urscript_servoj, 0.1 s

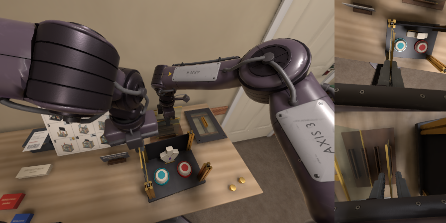R joints 111 -7 -129 67 -59 37 61, 545 26 143, -3 -1 -100, -97 -25 3, 20. L joints 150 34 -110 135 -64 43 32, 309 95 311, 2 0 -100, 33 -94 0, 2. Torso joints 749. Base. Head 3 46. Camera 136 6 641, 70 4 -72, 5 -100 0
servoj([1.9453, -0.1202, -2.2509, 1.1714, -1.0379, 0.6396, 1.0693]) # right
rq_move(208) # right
servoj([2.6206, 0.5874, -1.9278, 2.3632, -1.1188, 0.7563, 0.5649]) # left
rq_move(250) # left
set_torso([0.749])
set_base([0.000, 0.000, 0.0000])
set_head([0.0515, 0.7969])

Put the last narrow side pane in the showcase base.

servoj([1.9465, -0.1210, -2.2511, 1.1694, -1.0385, 0.6424, 1.0676]) # right
rq_move(254) # right
servoj([2.5832, 0.5948, -1.9635, 2.3551, -1.1072, 0.7258, 0.5385]) # left
rq_move(255) # left
set_base([0.000, 0.000, -0.0003])
set_head([0.0537, 0.7969])
